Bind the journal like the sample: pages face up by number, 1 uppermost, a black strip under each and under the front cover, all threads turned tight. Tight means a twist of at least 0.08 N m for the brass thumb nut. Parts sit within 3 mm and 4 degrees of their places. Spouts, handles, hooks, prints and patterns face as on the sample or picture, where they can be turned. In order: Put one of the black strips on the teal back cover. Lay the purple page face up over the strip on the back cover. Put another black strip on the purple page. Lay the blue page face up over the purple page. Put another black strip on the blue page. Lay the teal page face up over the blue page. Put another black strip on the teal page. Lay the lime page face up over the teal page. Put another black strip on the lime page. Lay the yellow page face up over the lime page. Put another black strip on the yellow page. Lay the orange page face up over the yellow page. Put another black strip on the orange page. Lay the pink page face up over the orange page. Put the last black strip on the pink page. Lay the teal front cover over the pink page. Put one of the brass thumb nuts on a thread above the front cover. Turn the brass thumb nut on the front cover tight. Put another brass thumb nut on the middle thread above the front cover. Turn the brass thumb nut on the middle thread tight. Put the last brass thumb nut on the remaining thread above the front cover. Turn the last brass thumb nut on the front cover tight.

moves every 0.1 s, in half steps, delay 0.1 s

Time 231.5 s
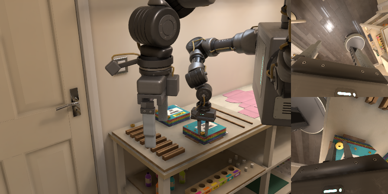C521 R563671563500600500414500552022e565578619 L501573387500600500526500596110e559492364

R500500500500618500500e501500503
R500500500500618500500
R500500500500618500500
R501500498499618502500e502500501
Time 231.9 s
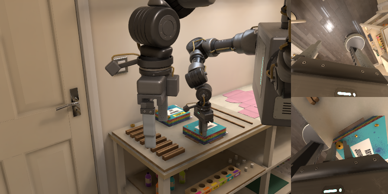C521 R563671563500600500481500598022e565578619 L501573387500600500526500596110e559493364

R501500498499618502500
R501500498500620500500
R501500498500618500500
R501500498500618500500e501502503
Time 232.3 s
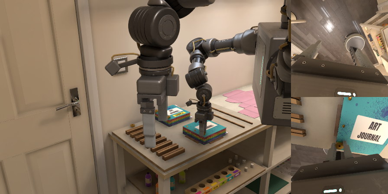C521 R563671563500600500560500580022e566579619 L501573387500600500526500596110e559493364

R501500498498618499500
R501500498500618500500
R501500498500616500500e499498502
R501500498500618500500
